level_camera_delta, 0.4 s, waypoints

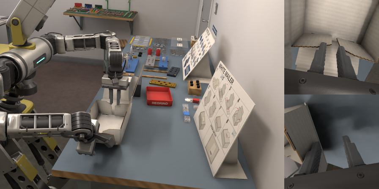R -131 615 853, 9 79 60, -11 61 -78, 40. L -85 600 1180, 1 100 0, -99 1 14, 20. Base. Camera 677, 3 43 90, 100 -7 0

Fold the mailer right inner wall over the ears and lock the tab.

R510486574528499496515 L500507501500500501502 B500500500
